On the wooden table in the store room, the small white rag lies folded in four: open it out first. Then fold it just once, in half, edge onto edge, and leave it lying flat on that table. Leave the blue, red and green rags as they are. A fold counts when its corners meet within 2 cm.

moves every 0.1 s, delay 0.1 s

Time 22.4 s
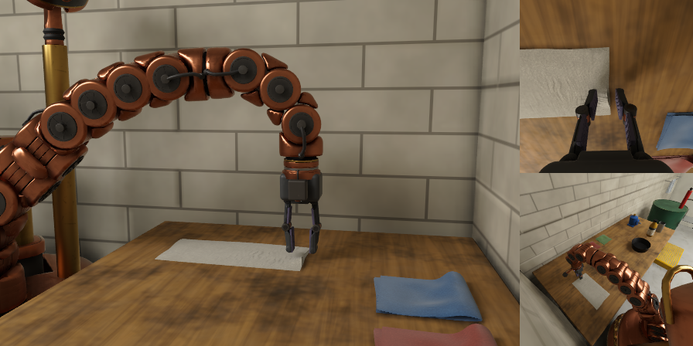C508 R522561472501600500597499476030e464486476

R486473506500506500500
R470477514500511500503
R458484519500514500500
R454492521500516501505
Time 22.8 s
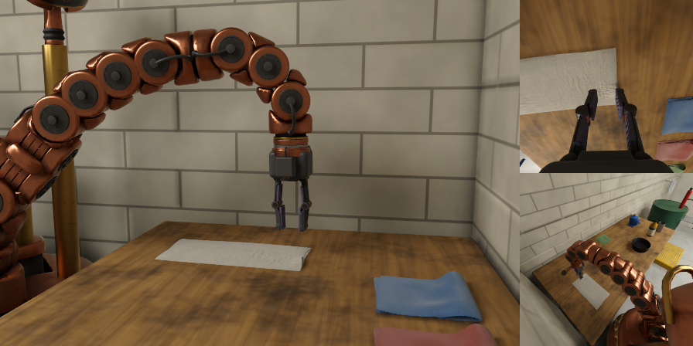C508 R512552477502600500593498464033e453476478

R451497522500517501500e459477505
R449499524501518501500e458480505
R448498525501517501500
R447498523501518502504
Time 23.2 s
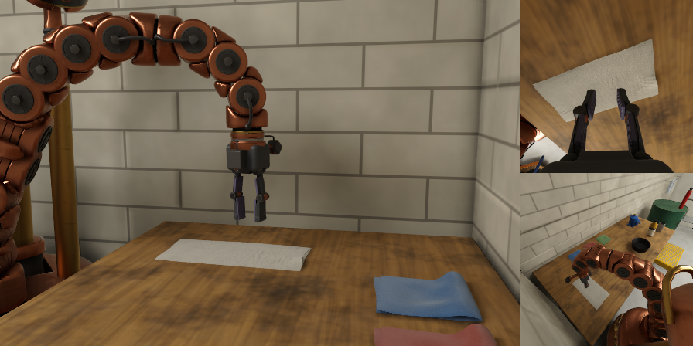C508 R491551487502600499581498442035e435467481

R447497524501518502500
R447497524501518502503
R450497524500517501500
R453499522501516501500
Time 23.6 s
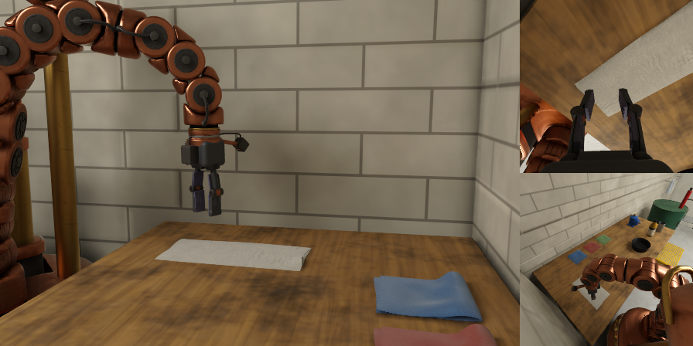C508 R470550497501600499564499423041e416461488

R463498517501513501500
R475499512501509502500
R487499507
R495500502500502501500
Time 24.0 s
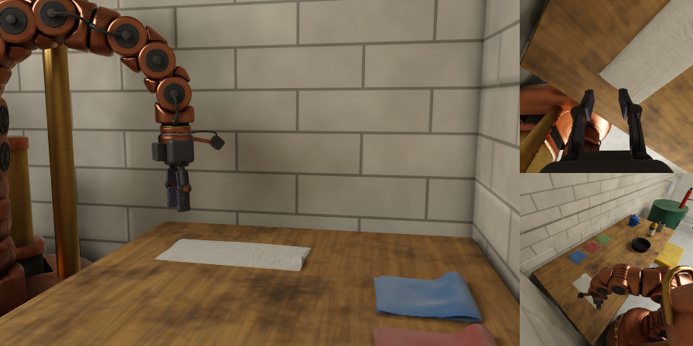C508 R458550502501600500552500415041e406459492

hold
R499501500500500501500
hold
R501505500
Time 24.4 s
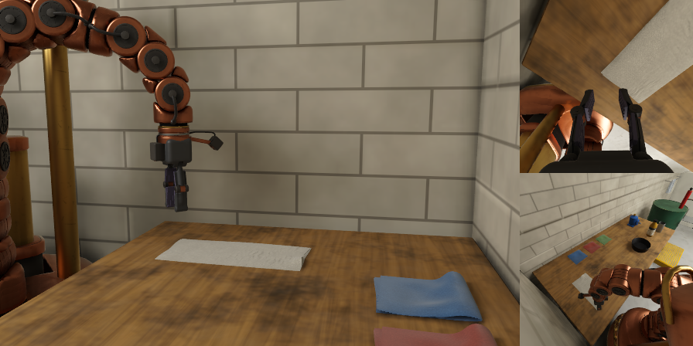C508 R458550502500600500552500415041e406459492

R503512501
R505521501
R506528501499500499500
R505528500
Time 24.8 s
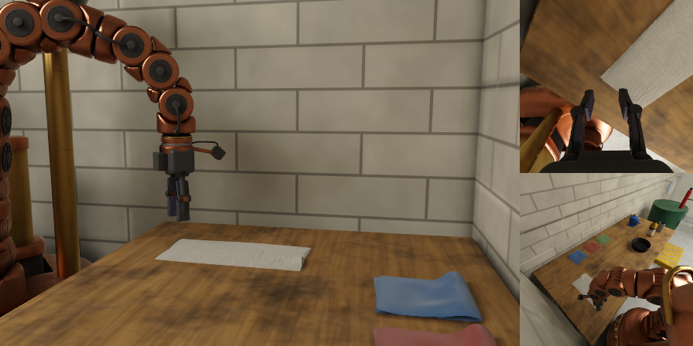C508 R460558503500600499552500415041e411462494

R502524500
R501518500
R500512500
R499506500
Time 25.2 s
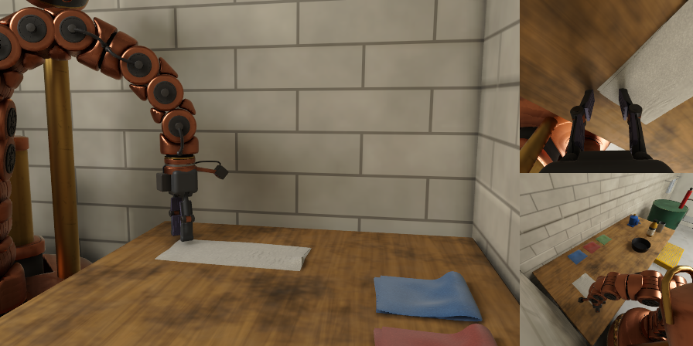C508 R460566503500600499552499415041e414466495

R500502500500500499492
R501500499
R502500497500500500486
R502500497
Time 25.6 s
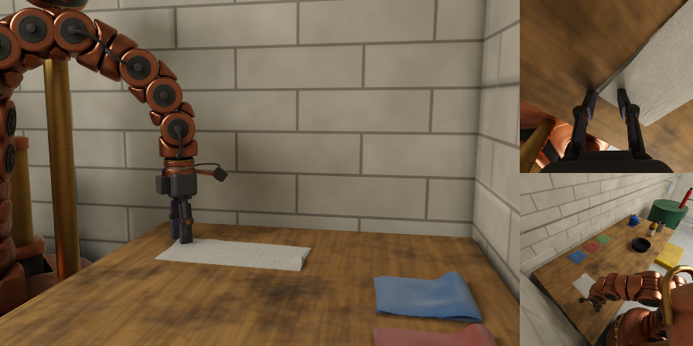C508 R461567502501600499552498415029e414466495

R502500497500500500490
R502500497
R503500497501500500490
R502500497
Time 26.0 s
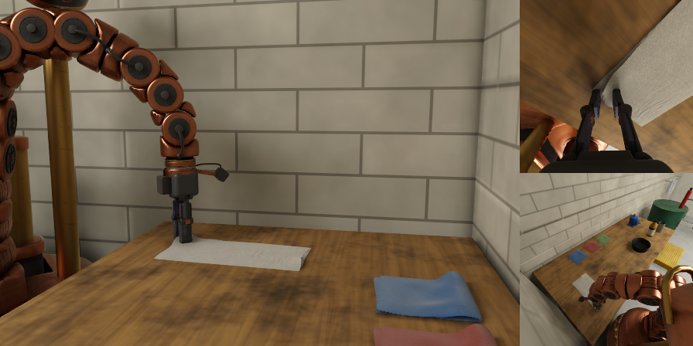C508 R461567501501600499552499415016e415466494

R502501496500500500492
R502501496
R502501497
R502500497
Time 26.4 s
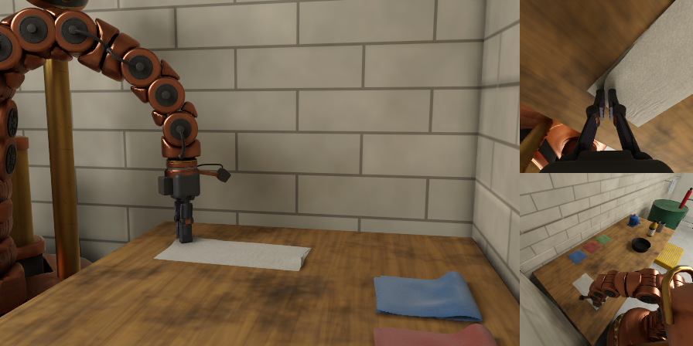C508 R462567499501600499552499415005e416466493

R502500497500500500495
hold
R500500499
hold
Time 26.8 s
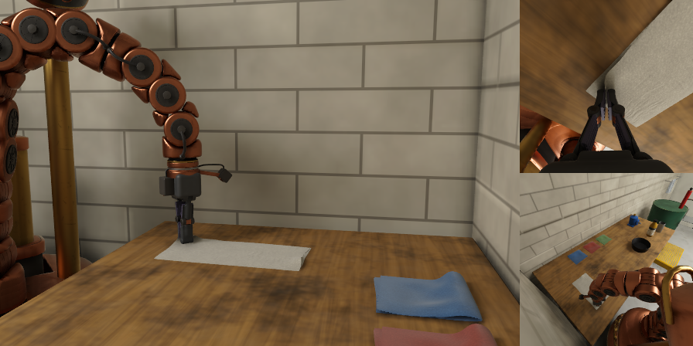C508 R463567499501600499552499415002e416466492

hold
R500497499
R501494498
R501491497
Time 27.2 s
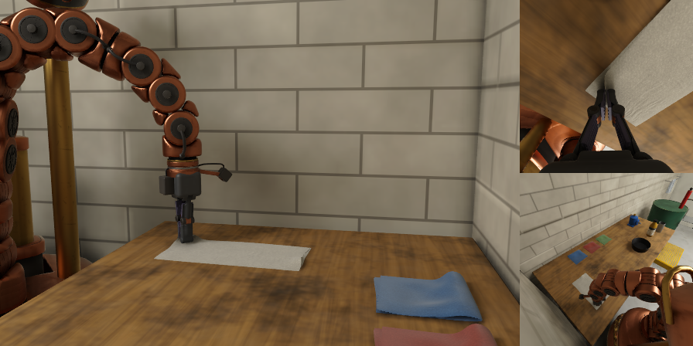C508 R463565498501600499552499415002e416466492

R501491497
R500494498
hold
R500499500
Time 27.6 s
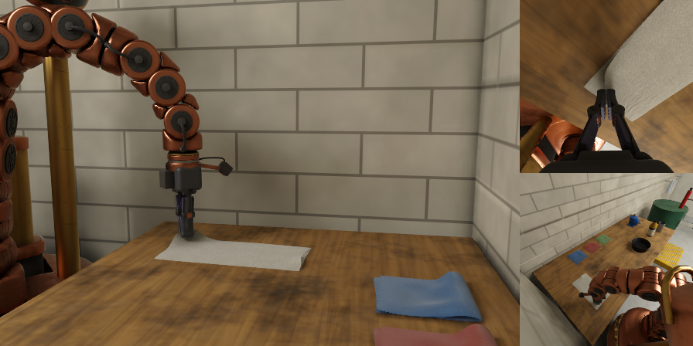C508 R463563497501600499552499415002e415465491

hold
R500499499
R499494493500505500500
R497488485500512500500
R494482469500524500500
R492481453500535500500
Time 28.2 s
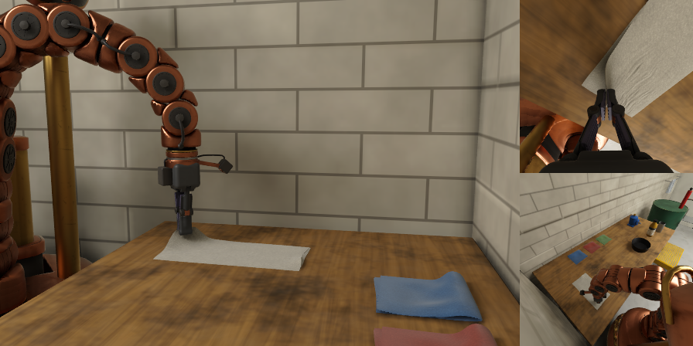C508 R462560493501600499541499409002e412462488

R490486443500543500500
R488495439500546501500
R488500437500548501500
R488502437500548501500
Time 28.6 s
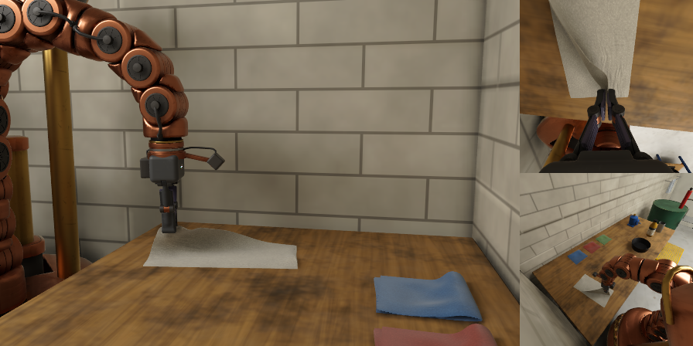C508 R458555469500600501481501402002e408461479

R488509438499544501500
R489517440499539500500
R489522442499529500500
R488523443499519500500
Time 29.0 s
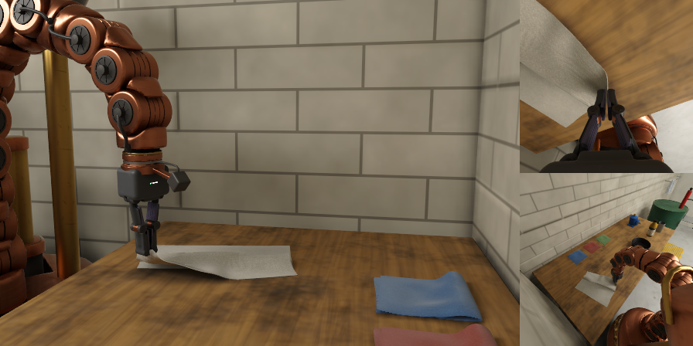C508 R453559444500600501428501430002e411464466

R491518452499509500500
R493510465
R496504481
R498502493
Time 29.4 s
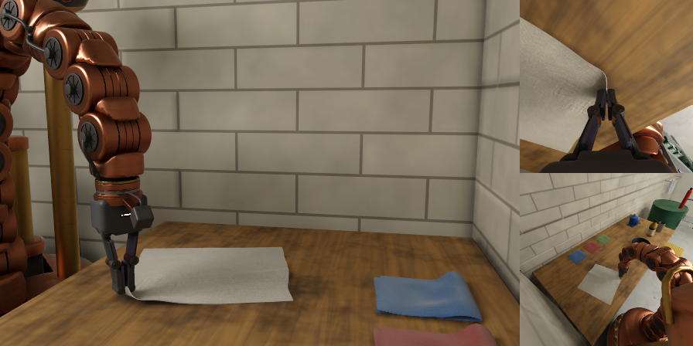C508 R450565426500600501421501439002e412466455

hold
hold
R497500498500500500512
R494499496500500500526
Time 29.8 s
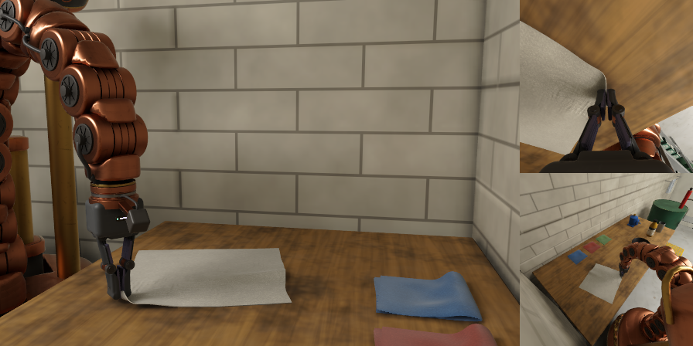C508 R449565425500600500421500439004e412466455

R492498494
R491498493500500501520
R488497490
R486494489
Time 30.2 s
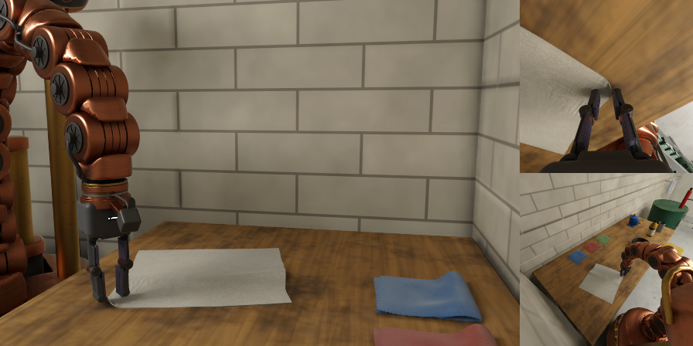C508 R446565423500600500421500439030e409466453

R489485492
R496477496500501500505
R508473499500506500500
R519474500500511500508
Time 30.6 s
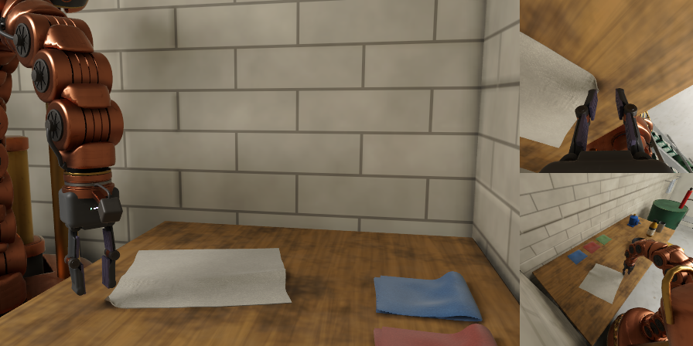C508 R443558420500600500420500440035e406462454

R528483502500514500500
R533492504500516500510
R536497505500517500500
R536498504500518500510
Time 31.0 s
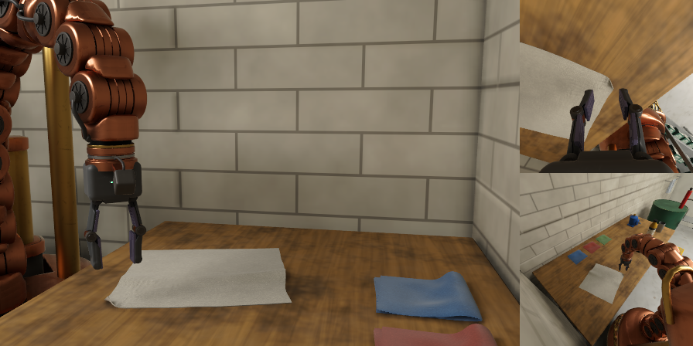C508 R455551421499600500409500458047e416463456

R536498504500518499500
R535499505500517499509
R534498504500516499500
R529498503500514499504
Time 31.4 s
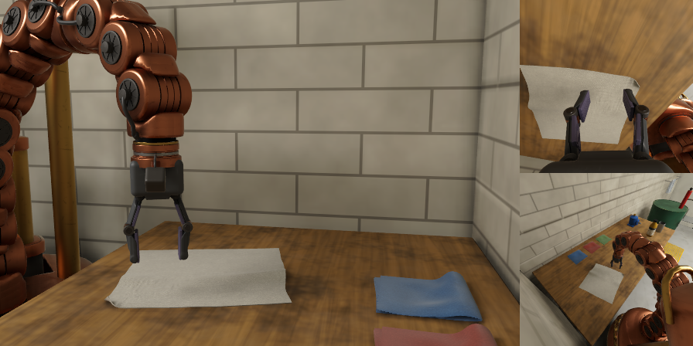C508 R470550423499600500402499482060e427467456

R522499503500511499500
R513500502500507500500
R507499501
R503499500500501499500
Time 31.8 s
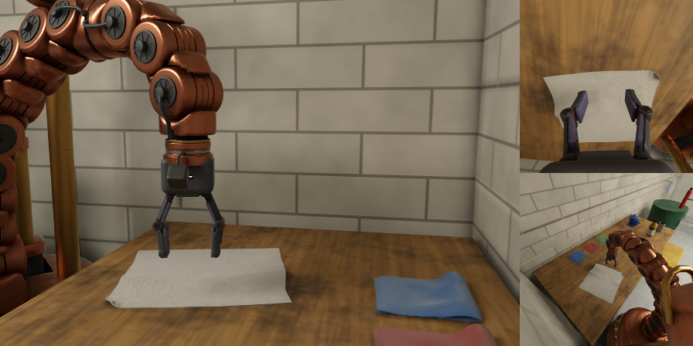C508 R478550424499600500400499496062e432469456

hold
hold
hold
hold
R499499507
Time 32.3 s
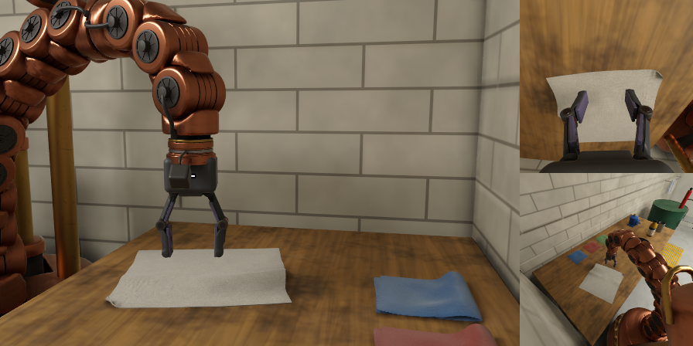C508 R478550424500600500400500497062e432469456

R499499516
R499500529
R499501539
R498501548
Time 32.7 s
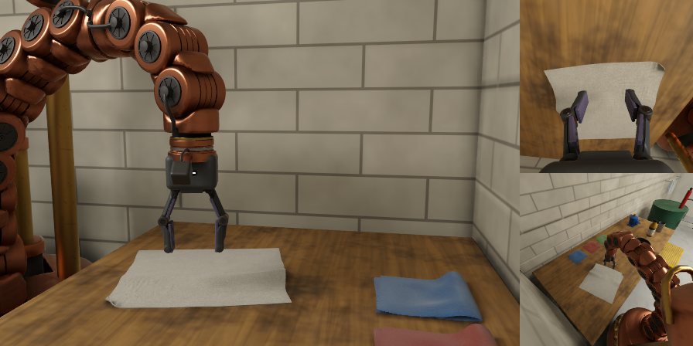C508 R478550433500600500400500497062e430467465

R497501552
R498500554
R498501553501499500500
R498502553
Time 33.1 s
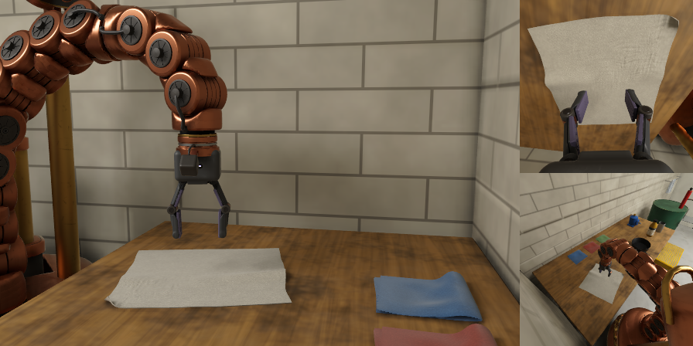C508 R477550454500600499400500497062e427467483

R498500553
R498500551
R498500546
R499500534
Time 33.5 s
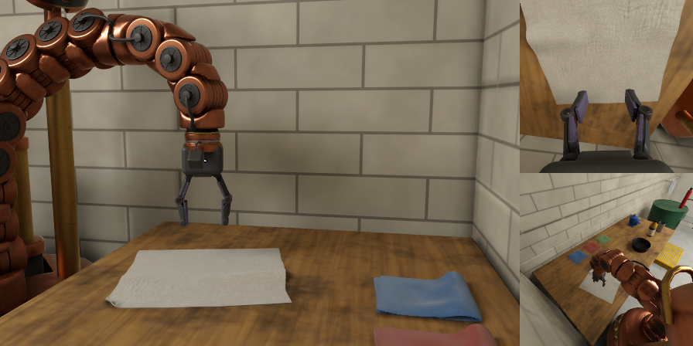C508 R476551476500600500400500496062e423469498

R500500522
R500500511
hold
hold
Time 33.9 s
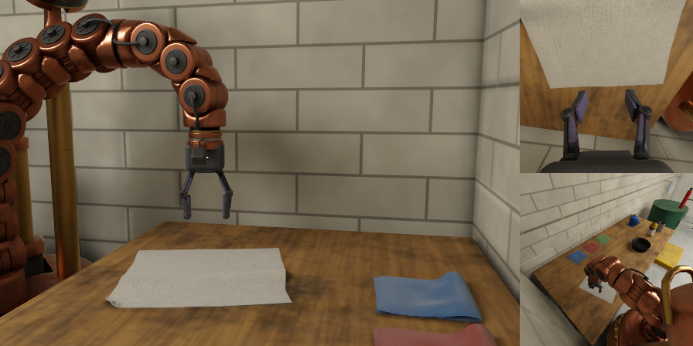C508 R476551484500600500400500496062e422469501

R500500499500499500500
hold
R500500500
R500501500
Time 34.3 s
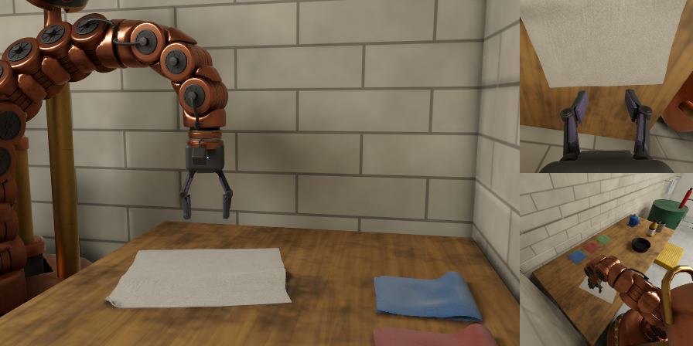C508 R476551484500600500400500495062e422469501

R500506501
R500514502
R500523503
R500529503
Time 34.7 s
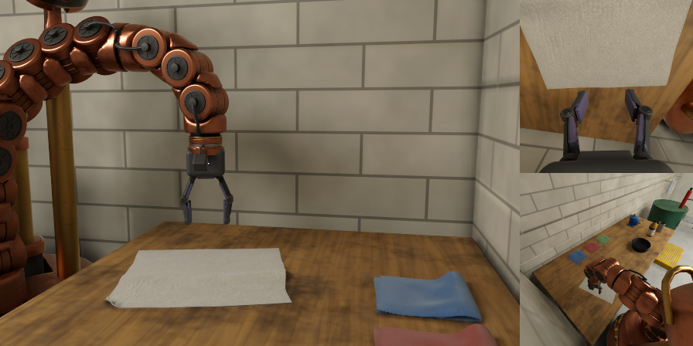C508 R476556485500600500400500495062e424471502

R500529502
R500524501
R500516501
R500510500
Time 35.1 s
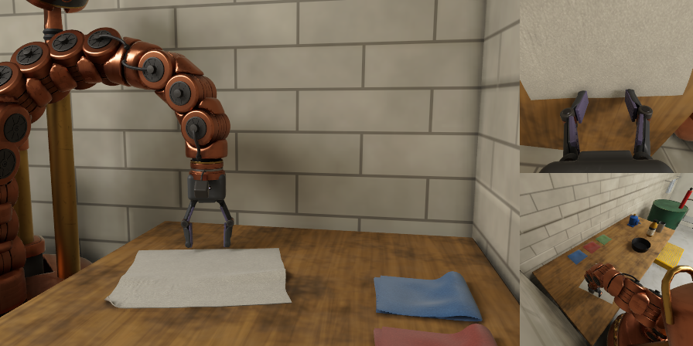C508 R476567486500600500400500495062e427476503

R499505500
R499502500500500500494
hold
R499500500500500500490
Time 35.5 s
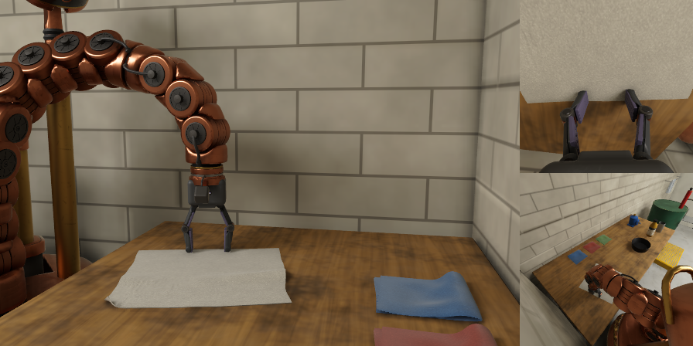C508 R476568486500600500400500495060e427476503

R500500500500500500490
hold
hold
R499501500500500500492
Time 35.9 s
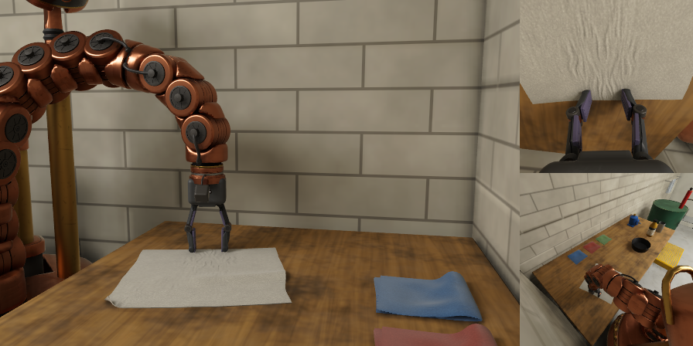C508 R476567486500600500400500495050e427476503

hold
hold
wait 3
R500501499
R500498499
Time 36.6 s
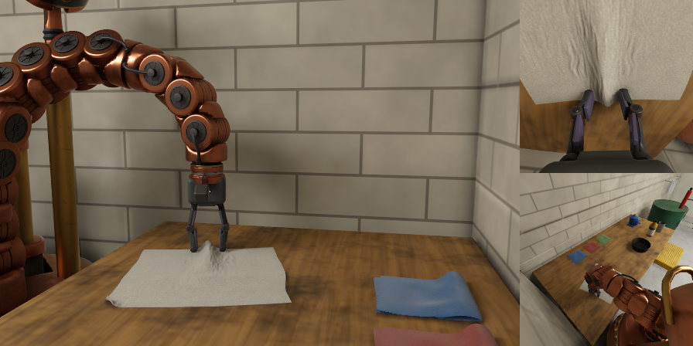C508 R476567486500600500400500495043e427476503

R500493500
R499485500
R500479500
R500478499500497500500
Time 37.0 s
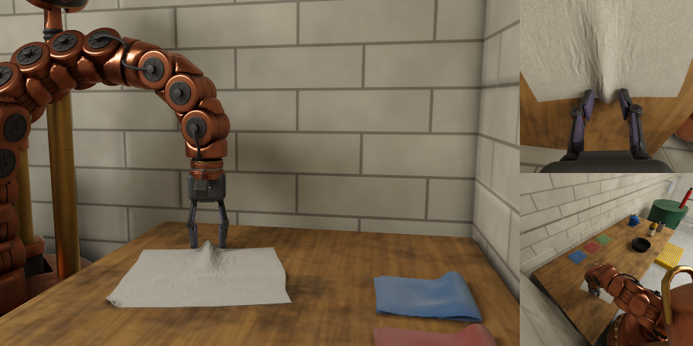C508 R476563486500600500400500495042e425474503

R500481500500492500500
R500489499500487500500
R500496499500484500500
R500499499500482501500
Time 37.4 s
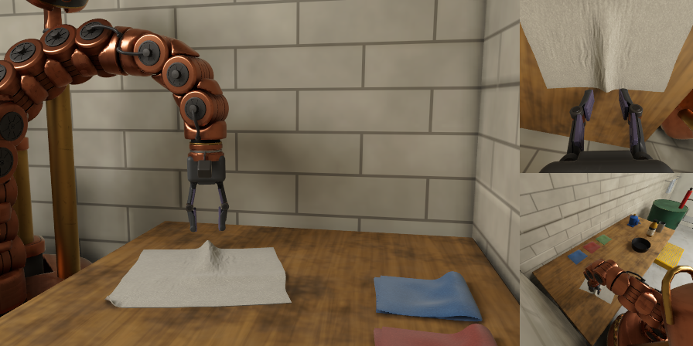C508 R476556485500600500402500481042e423471502

R500499500501481500500
R500499500500482500500
R499499500500482500500
R500499500500482500500
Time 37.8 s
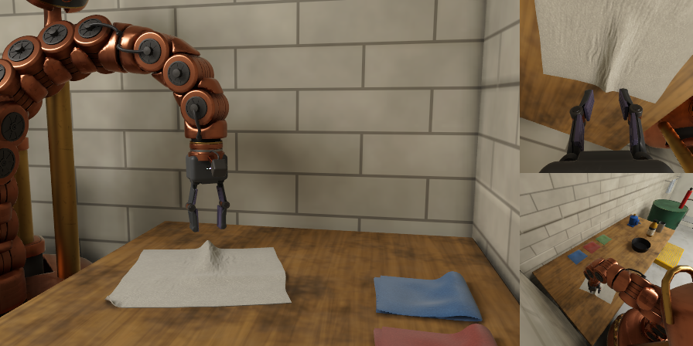C508 R476556485500600500410500456042e424469500

R500499499500482500500
R500499499500481500500
R500499499500481500500
R499499500500482500500
